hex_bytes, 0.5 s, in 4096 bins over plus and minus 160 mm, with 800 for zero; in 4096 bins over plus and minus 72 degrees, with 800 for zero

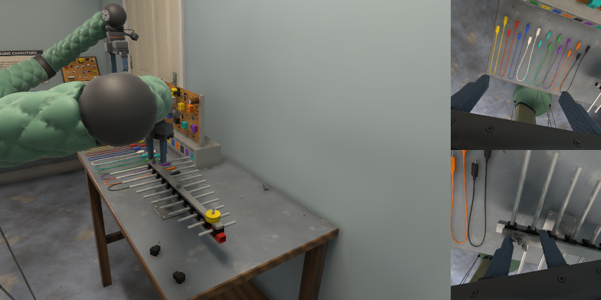R -214 431 983, 0 100 0, 87 0 -49, 42. L -417 209 1316, 0 100 0, 61 0 -79, 110. Camera 577, 1 38 93, 100 -3 0

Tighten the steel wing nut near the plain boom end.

7B177A7738038037E19EC8008017FE800800800000
